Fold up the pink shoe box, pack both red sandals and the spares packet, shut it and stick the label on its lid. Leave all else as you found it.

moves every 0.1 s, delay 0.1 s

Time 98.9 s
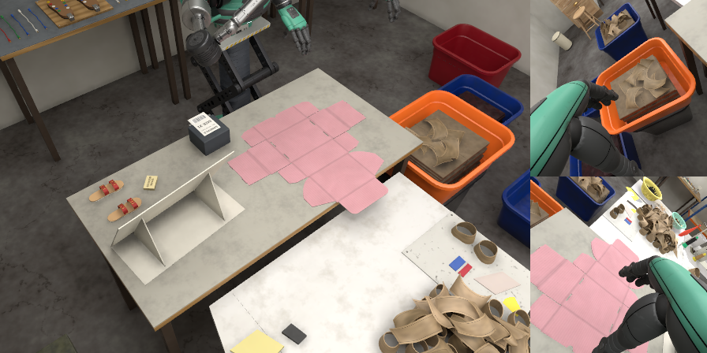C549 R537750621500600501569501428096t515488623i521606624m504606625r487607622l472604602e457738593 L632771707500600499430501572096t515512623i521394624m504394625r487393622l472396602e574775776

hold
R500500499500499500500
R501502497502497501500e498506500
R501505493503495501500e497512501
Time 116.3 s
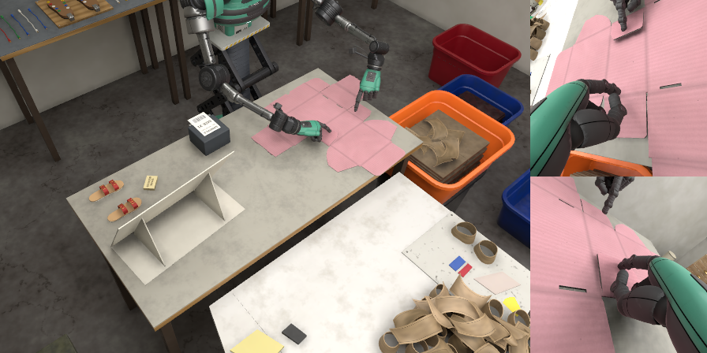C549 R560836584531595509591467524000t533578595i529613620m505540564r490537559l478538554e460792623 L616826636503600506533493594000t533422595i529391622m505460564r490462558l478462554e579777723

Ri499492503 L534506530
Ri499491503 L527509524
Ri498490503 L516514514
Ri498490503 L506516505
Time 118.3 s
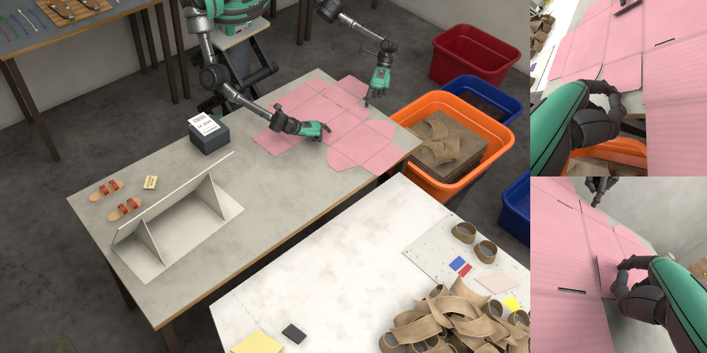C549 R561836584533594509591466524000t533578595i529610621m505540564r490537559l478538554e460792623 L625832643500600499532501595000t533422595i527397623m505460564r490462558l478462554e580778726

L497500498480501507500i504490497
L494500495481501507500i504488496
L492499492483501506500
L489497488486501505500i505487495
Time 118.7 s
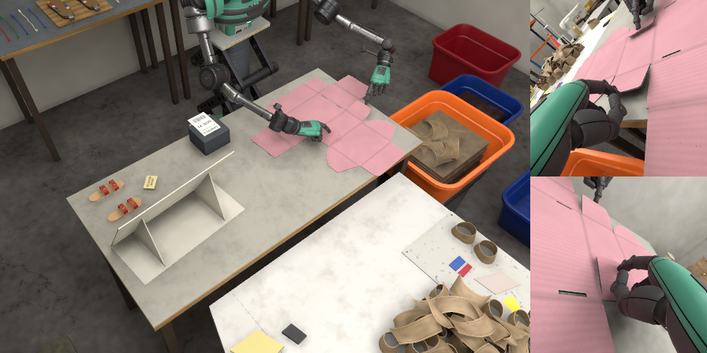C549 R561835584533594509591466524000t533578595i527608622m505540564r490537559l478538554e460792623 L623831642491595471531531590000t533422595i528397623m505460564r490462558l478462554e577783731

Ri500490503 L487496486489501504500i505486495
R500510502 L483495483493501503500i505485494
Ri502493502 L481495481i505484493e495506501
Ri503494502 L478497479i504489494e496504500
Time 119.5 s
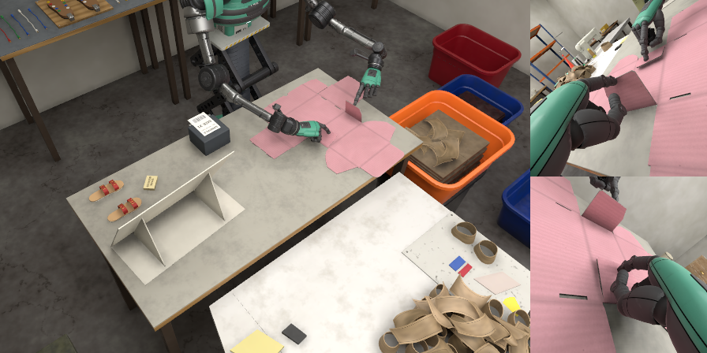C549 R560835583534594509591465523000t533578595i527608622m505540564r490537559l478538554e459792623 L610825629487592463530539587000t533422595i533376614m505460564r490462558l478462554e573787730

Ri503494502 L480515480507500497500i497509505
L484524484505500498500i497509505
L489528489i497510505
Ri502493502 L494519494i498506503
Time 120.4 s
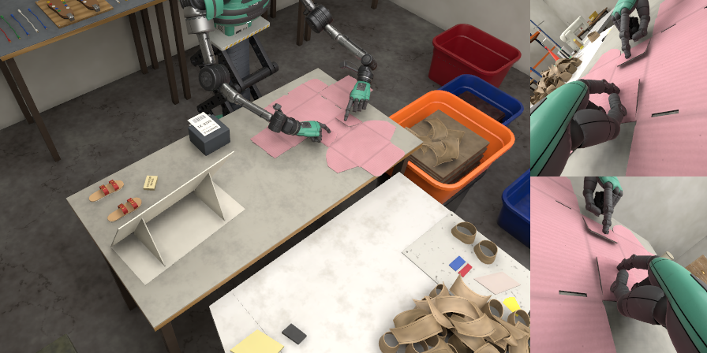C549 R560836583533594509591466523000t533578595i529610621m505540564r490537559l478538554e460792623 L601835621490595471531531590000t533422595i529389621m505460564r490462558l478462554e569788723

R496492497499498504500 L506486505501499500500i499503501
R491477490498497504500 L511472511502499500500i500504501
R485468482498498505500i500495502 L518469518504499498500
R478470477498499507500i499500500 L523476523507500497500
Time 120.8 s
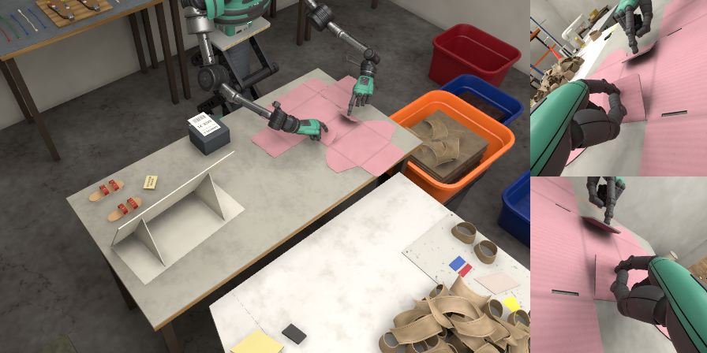C549 R557829580529595509592470526000t533578595i531604623m505540564r490537559l478538554e458790620 L606827626492596473530528591000t533422595i528392622m505460564r490462558l478462554e572787728

R473481473497500509500i498505499 L526487527510500497500i500498499
R471491474497500511500i498506498 L523495529512500497500
R467498487497498511500 L503499532511500497500i500498499
R462501503497497509500 L481497535510500497500
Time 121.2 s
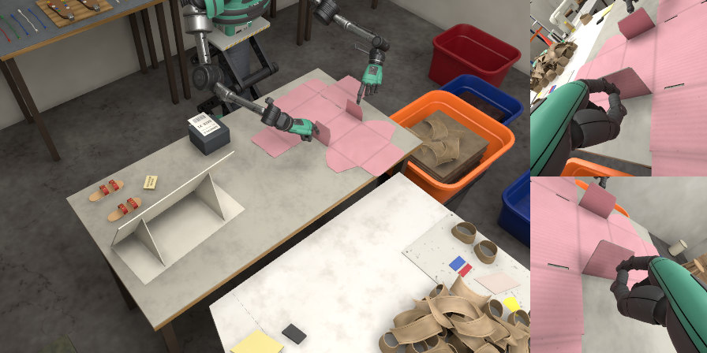C549 R546824571517598505595482526000t533578595i529608622m505540564r490537559l478538554e455786615 L614823636496599486531515594000t533422595i528391621m505460564r490462558l478462554e577783731

R457502518497496507500 L465497537509500497500
R455502525498495505500 L460497535507501498500
R455503528498494505500 L456499530506503498500
R456504528499494506500 L455501525506505499500
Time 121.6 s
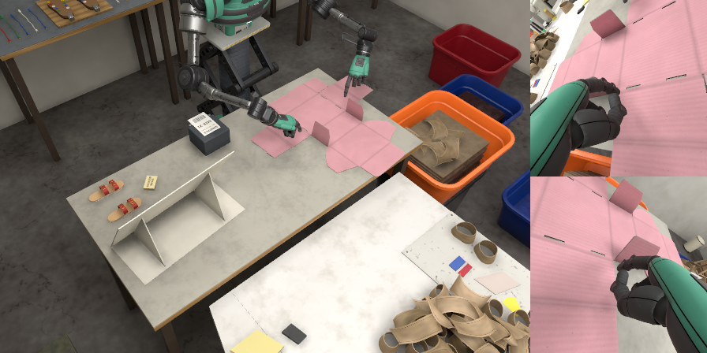C549 R528825578507600502594492533000t533578595i529609622m505540564r490537559l478538554e440788616 L600822651500600497532503595000t533422595i528391621m505460564r490462558l478462554e576785747

R456503528499494506500 L452504521505507499500
R456503528499495505500 L450506517503508500500
R455503529498495505500 L448506515502508500500
R456503528499494505500 L449506515503508500500
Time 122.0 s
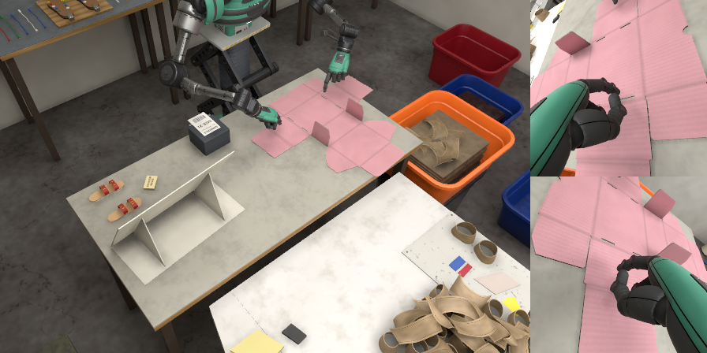C549 R510826590500600499592500540000t533578595i529609622m505540564r490537559l478538554e422788621 L580824659502600503541497591000t533422595i528391621m505460564r490462558l478462554e572786758

R462505525499495505500 L456508513503508499500
R470509520499496504500 L465510510502507500500
R482514512 L479514506
R492516504 L492516502
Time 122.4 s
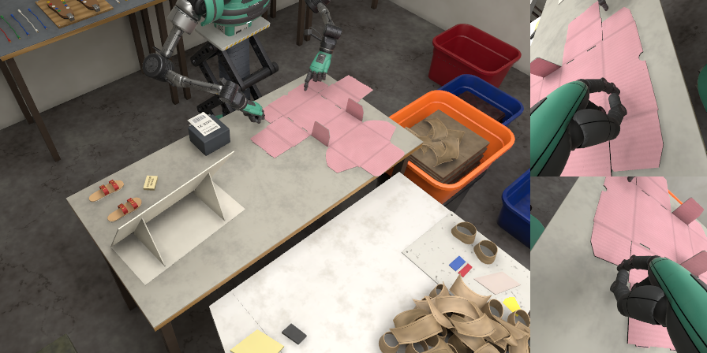C549 R495829599494600496589507546000t533578595i529609622m505540564r490537559l478538554e406783627 L564828665504600506550493586000t533422595i528391621m505460564r490462558l478462554e569787763

R499511501 L499512500500500500500
hold
R500502500 Li500501501
Ri500501500
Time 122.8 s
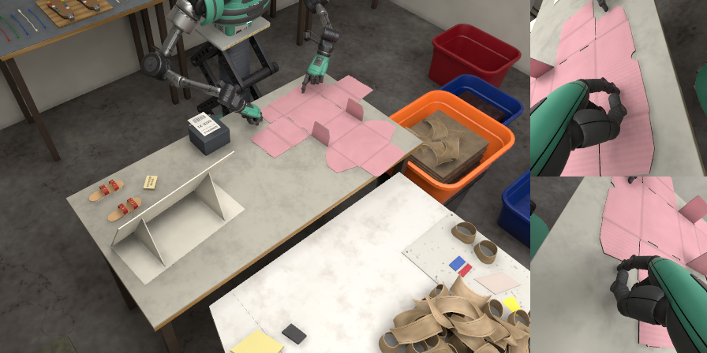C549 R494832600494600497589506546000t533578595i528609621m505540564r490537559l478538554e405784629 L563831665503600505550494586000t533422595i528391621m505460564r490462558l478462554e567788764

R501502501500500501500 L500502500
R505502506 L500505500i501500500
R508501512 L500508500i501499500
R509501512i501500500
R507501508 L500508501
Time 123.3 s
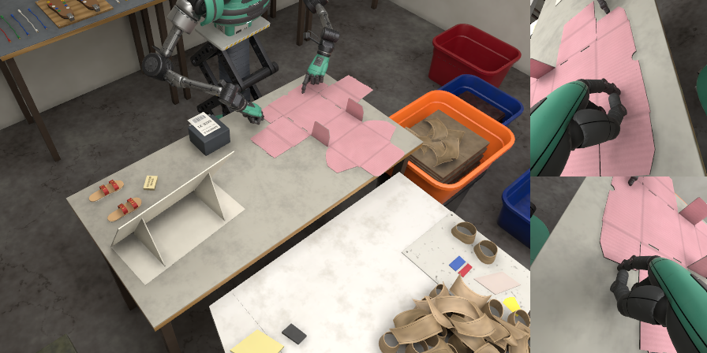C549 R496832603494600497589506546000t533578595i527608622m505540564r490537559l478538554e406784629 L563832665503600504550496586000t533422595i529391622m505460564r490462558l478462554e567788765

R505502505i502503499
R503502504i503508497 Li500498499
R502502503500500500500i504510496
R501502503501500498500i505511496
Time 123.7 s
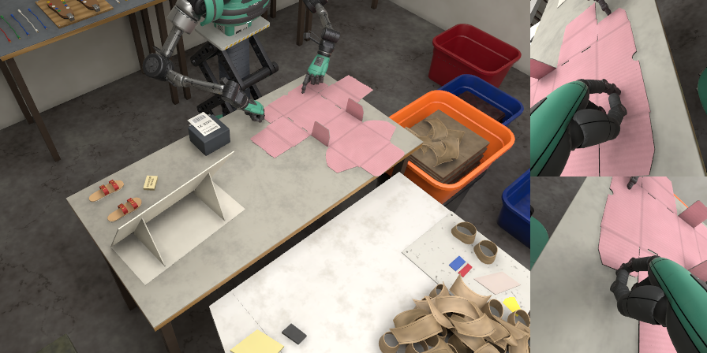C549 R497831604495600497589506546000t533578595i526602624m505540564r490537559l478538554e406785629 L563832664502600503550497586000t533422595i529391622m505460564r490462558l478462554e567788765

R501502502504499494500i505512495
R500501502507499489500
R501500502509499484500i505514495 Li500498499
R502500504510499481500i505513495
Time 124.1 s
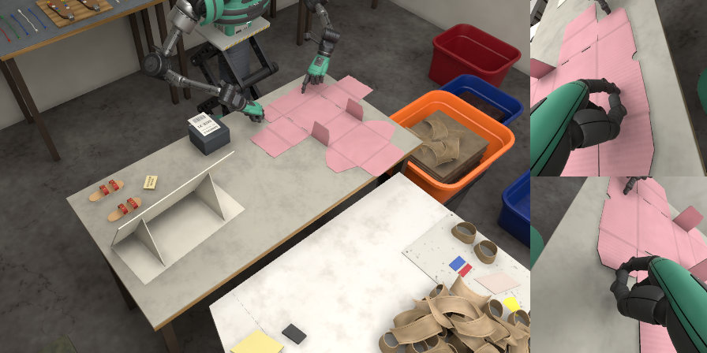C549 R497832604506600503589493545000t533578595i527601623m505540564r490537559l478538554e404786633 L563832664502600503550497586000t533422595i529391621m505460564r490462558l478462554e567788765

R505500506510500482500i505514495
R508500508509500484500i505515495 Li499498500
R511498510507499487500i504518494 Li499499500
R514495512505499490500i503518493
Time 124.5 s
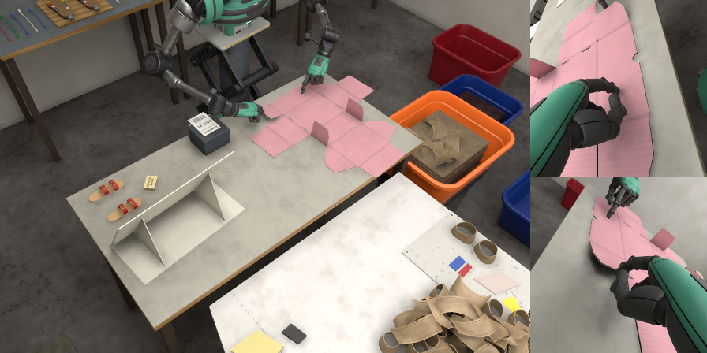C549 R498831605527595514585469543000t533578595i529601623m505540564r490537559l478538554e404789639 L563832664502600503550496586000t533422595i529388620m505460564r490462558l478462554e567788765

R516493514504500494500i502517492 Li500502501
R516491514502500496500i501510495
R517491515500500499500i500508496
R519491517499500501500i499505498 Li500505502
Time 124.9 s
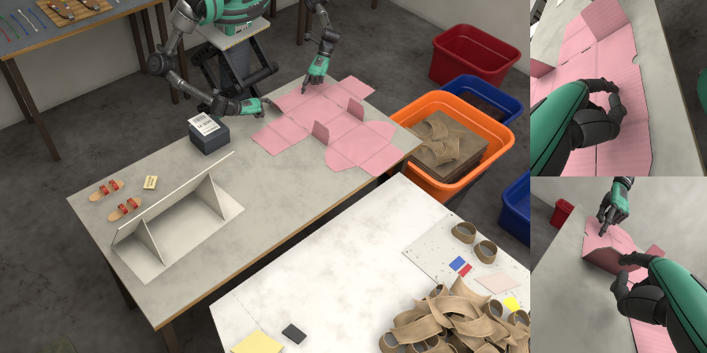C549 R505829611537591520581458542000t533578595i532620616m505540564r490537559l478538554e406792642 L563832665502600503550496586000t533422595i529386620m505460564r490462558l478462554e567788765

R522494519498501504500i498502499
R523499521497500506500i498500500 Li500505502
R523506521497500506500i498497502 Li500506502
R521514520497500506500i499496502
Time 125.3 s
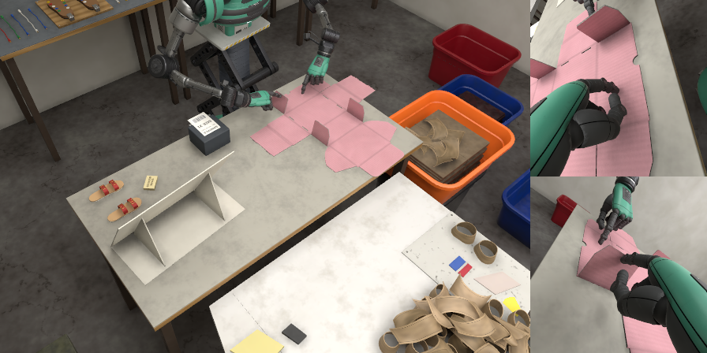C549 R514827620531594517583465544000t533578595i530623615m505540564r490537559l478538554e410794640 L563832664502600503550496586000t533422595i529388620m505460564r490462558l478462554e567788765

R517522516i499495503 Li500507503
R512526511i499494503
R506519505i499493503 Li500507503
Ri500493503
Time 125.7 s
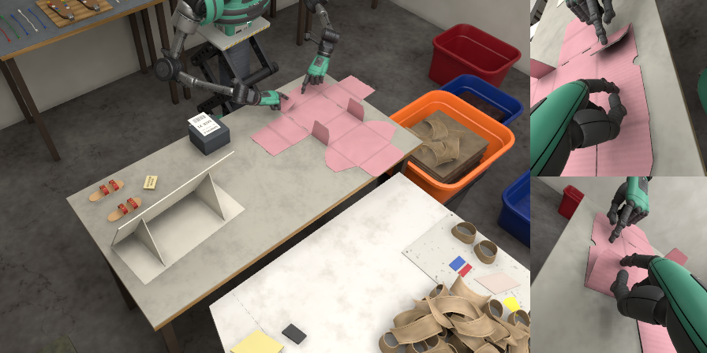C549 R520835626527595515584469544000t533578595i529618618m505540564r490537559l478538554e414796642 L563832664502600503550496586000t533422595i529388621m505460564r490462558l478462554e567788765

Ri500493503
Ri500492503
R500501500i500492503 L502503503i501507502
R500504500i499491503 L509490509i501508503
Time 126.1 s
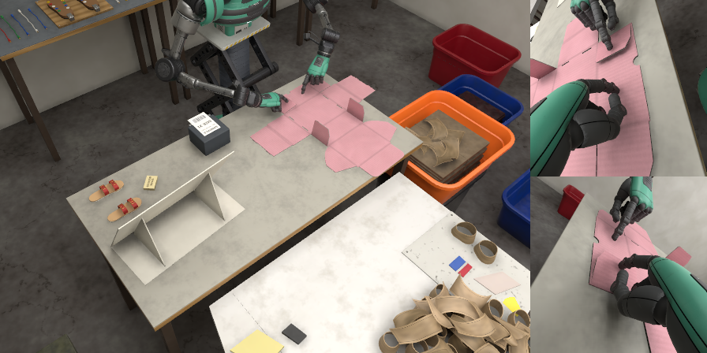C549 R520836626528595515584468544000t533578595i529613620m505540564r490537559l478538554e414796642 L563832665502600503550496586000t533422595i529388621m505460564r490462558l478462554e567788765

R500507500i499491503 L518478517503501498500
L529480524i500503501
R499505500 L537493531501501500500i499496498
R499505500 L541502534501502500500i499495498
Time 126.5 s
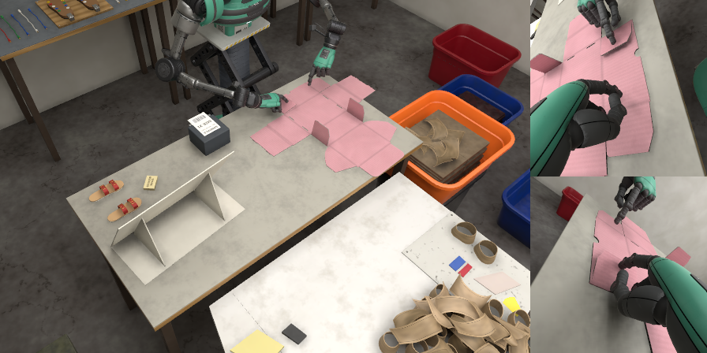C549 R520836626529594515584467544000t533578595i529614619m505540564r490537559l478538554e414796642 L573826674504600505551494586000t533422595i529395623m505460564r490462558l478462554e571781772

Ri499490504 L541505534
Ri499489504 L536507530
L530510524501501500500
Ri499488504 L518514514i500499500
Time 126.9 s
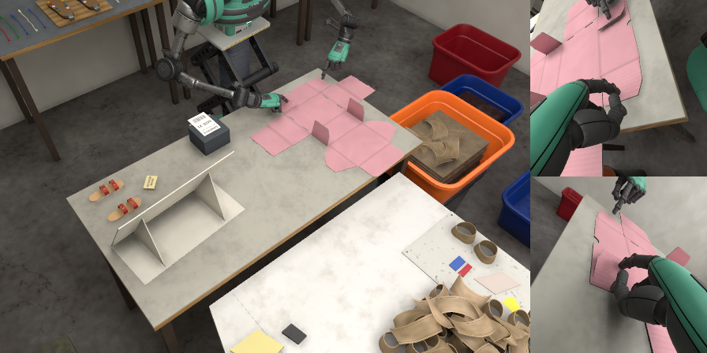C549 R520836626529594516584467544000t533578595i529614619m505540564r490537559l478538554e413796642 L587828686504600505552493585000t533422595i529391622m505460564r490462558l478462554e572774779

L507517506
Ri499487505 L501512501
hold
Ri499487505
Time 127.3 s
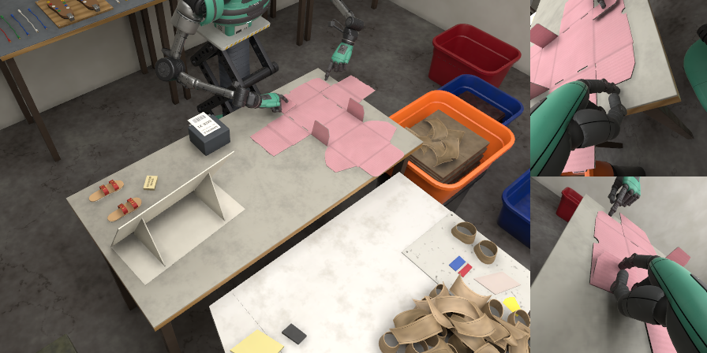C549 R520836626529594516584467543000t533578595i529613620m505540564r490537559l478538554e414796642 L590832688503600505553494584000t533422595i529389621m505460564r490462558l478462554e572774780

Ri499485505
Ri499484505 L498503499
R499507499i499483505 L495502495i499500500
R499509499i499483505 L491501491
Ri499483505 L490501490i500500499
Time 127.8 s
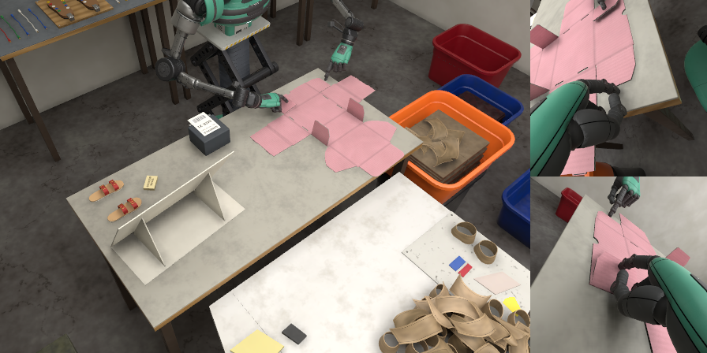C549 R521836626530594516584466543000t533578595i529613620m505540564r490537559l478538554e414797643 L589832687503600505553494584000t533422595i528390621m505460564r490462558l478462554e572775779

Ri499482505 L492500492
L494501495i501497498
Ri499481506 L496501497i501496498
L497501498500500500500i502494498
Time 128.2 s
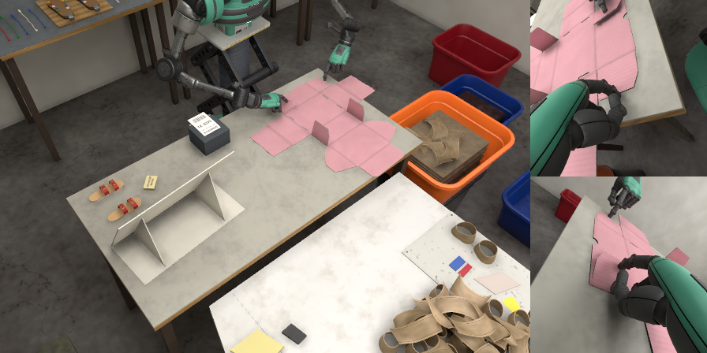C549 R521836626530594516583465543000t533578595i529612620m505540564r490537559l478538554e414797643 L587831685504600505553494585000t533422595i527397623m505460564r490462558l478462554e572776778

Ri498481506 L498501499498500501500i502493498
Ri498480505 L498501500494501504500i503491498
L498500500489501508500i503490497
L498499499484500510500i503489497
